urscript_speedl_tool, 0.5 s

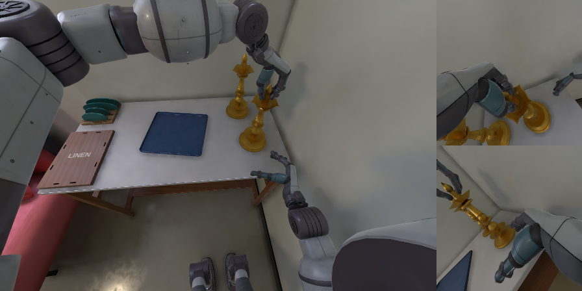R 201 560 291, -66 35 66, 73 8 68, 119, tips 21 -14 152, 30 130 154, 6 130 155. L 187 348 478, -2 100 1, -97 -1 -24, 17, tips 23 -39 153, 34 -76 155, 9 -78 154. Camera 650, 0 82 57, 100 0 0

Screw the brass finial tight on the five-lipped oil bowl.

speedl(in_tool([0.000, 0.000, 0.000, 0.00, 0.00, 0.00]), a=5) # right
rq_move(0) # right
set_thumb([0.000, 0.000, 0.000]) # right
set_index([0.000, 0.000, 0.000]) # right
set_middle([0.000, 0.000, 0.000]) # right
speedl(in_tool([0.001, -0.002, -0.001, 0.01, 0.01, 0.40]), a=5) # left
rq_move(250) # left
set_thumb([-0.003, -0.001, 0.000]) # left
set_index([0.000, 0.000, 0.000]) # left
set_middle([0.000, 0.000, 0.000]) # left
